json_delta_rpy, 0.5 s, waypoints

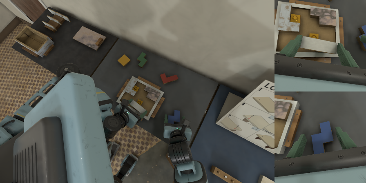R 496 -218 45, 62 29 -73, 42 -91 0, 75. L 448 -31 70, 67 -11 -73, -15 -99 1, 88. Base. Camera 370 -159 746, 21 24 -95, 52 -85 -10

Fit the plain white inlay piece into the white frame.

{"right": {"position": {"x": 0.6, "y": -0.1, "z": -0.4}, "rotation": {"roll": -0.1, "pitch": 0.1, "yaw": 0.1}}, "left": {"position": {"x": -1.6, "y": -20.0, "z": -11.9}, "rotation": {"roll": 0.0, "pitch": -0.1, "yaw": 8.0}, "grip": 0.72}, "base": {"forward": 0.2, "left": 0.4, "turn_left": 0.0}}
